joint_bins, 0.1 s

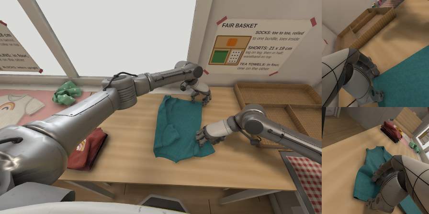R joints 30 59 -52 125 84 -58 -43, 437 -166 868, -1 5 -100, -17 98 5, 42, tips 14 22 134, 25 79 135, 7 80 135, -11 81 131. L joints 67 9 -64 55 90 -55 -47, 685 -127 868, 0 -2 -100, 2 100 -2, 38, tips 14 -24 134, 25 -78 135, 6 -78 136, -11 -78 131. Torso joints 802. Base. Head 9 52. Camera 131 9 1494, 61 9 -79, 15 -99 0

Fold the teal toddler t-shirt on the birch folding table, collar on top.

128 128 128 127 128 128 128 103 128 128 128 128 128 128 128 128 128 128 128 128 128 128 128 127 128 128 127 93 128 128 128 128 128 128 128 128 128 128 128 128 128 128 128 128 128 128
